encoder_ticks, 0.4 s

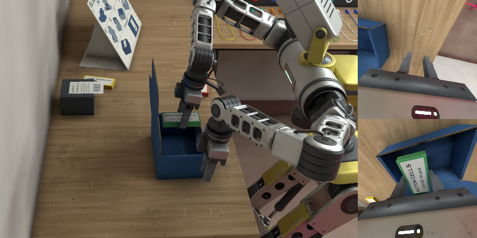R joints 114 19 -107 108 -84 75 -94, 410 -29 124, 21 -2 -98, -1 100 -2, 55. L joints 126 62 -120 128 -83 77 -118, 370 235 130, 15 -2 -99, 0 100 -2, 31. Torso joints 293. Base. Camera 595 1378 1093, -10 -82 -57, -99 9 5
3340,2262,827,3278,1098,2903,979,55,3481,2757,683,3504,1103,2929,705,31,293,0,0,2048

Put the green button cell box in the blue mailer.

3313,2126,847,3165,1098,2903,987,52,3481,2756,684,3504,1104,2929,706,31,293,0,0,2048
